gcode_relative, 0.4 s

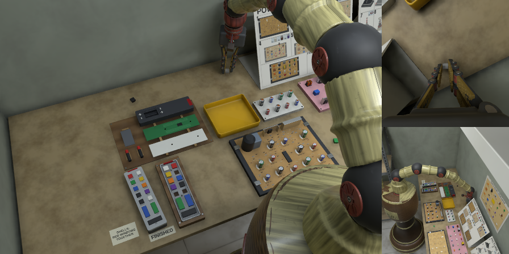R 334 -713 27, 0 0 -100, 100 8 0, 16. Base. Camera 290 287 957, 11 -59 -80, -98 -21 2

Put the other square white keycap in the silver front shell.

G91 G1 X-0.3 Y-0.1 Z10.5 A0.0 B0.0 C0.0 S11.9
